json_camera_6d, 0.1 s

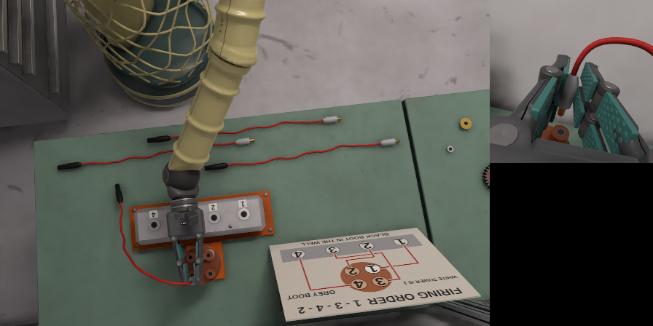R -120 254 922, 12 98 -17, -99 12 -4, 16. Camera 1175, 0 -18 -98
{"arm": {"position": [-0.120, 0.254, 0.922], "rotation": [0.014, -0.176, -0.984, -0.992, 0.120, -0.036], "gripper": 0.016}}

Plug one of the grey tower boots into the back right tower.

{"arm": {"position": [-0.120, 0.254, 0.922], "rotation": [0.015, -0.176, -0.984, -0.992, 0.120, -0.036], "gripper": 0.000}}
